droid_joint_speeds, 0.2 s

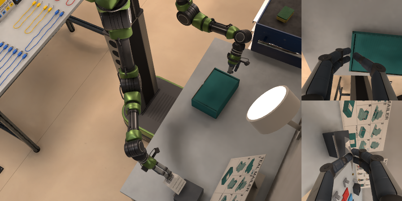R joints 54 15 79 18 -81 -56, 526 -605 177, 88 2 -47, 47 1 88, 0, tips 0 -5 144, 12 7 146, -12 6 146. L joints -5 10 90 39 -97 97, 523 116 145, 0 2 -100, -7 -100 -2, 4, tips 0 11 145, 12 -10 146, -12 -10 147. Torso joints 771. Base. Camera 898 -977 1832, -35 36 -86, 84 53 -12

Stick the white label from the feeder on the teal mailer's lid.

[-0.31, -0.53, 0.80, -0.08, -0.16, 0.38, 1.00, 0.000, 0.006, -0.005, 0.000, -0.005, -0.005, 0.000, -0.011, -0.006, 0.01, 0.00, 0.00, 0.00, 0.00, -0.01, 0.97, 0.000, 0.000, 0.000, 0.000, 0.000, 0.000, 0.000, 0.000, 0.000, 0.000, 0.000, 0.000, 0.00]
